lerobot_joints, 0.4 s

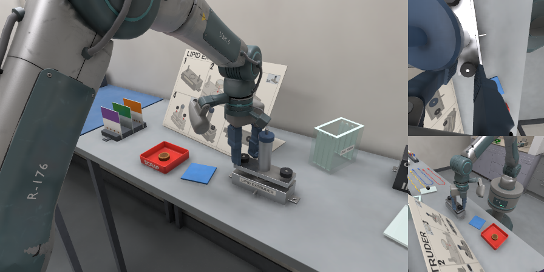R joints 16 32 89 0 59 -59, 601 -169 75, 0 0 -100, -67 74 0, 38. Torso joints 32. Camera -7 -267 473, 84 26 -47, 28 -96 -4
{"j1.pos": 16.4, "j2.pos": 31.9, "j3.pos": 88.6, "j4.pos": -0.2, "j5.pos": 59.2, "j6.pos": -58.6, "grip.pos": 43, "t1.pos": 31.5}

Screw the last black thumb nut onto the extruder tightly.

{"j1.pos": 15.4, "j2.pos": 30.0, "j3.pos": 86.8, "j4.pos": -0.2, "j5.pos": 62.9, "j6.pos": -57.7, "grip.pos": 43, "t1.pos": 31.5}
